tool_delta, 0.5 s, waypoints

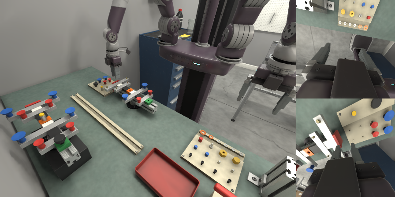R -184 389 728, 1 100 -2, -61 2 79, 34. L 380 282 354, 0 100 -1, -75 1 66, 94. Base. Camera 501, 2 61 79, 100 -3 0

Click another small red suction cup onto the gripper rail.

R496627546498499477500 L500501500500500500500 B500500500
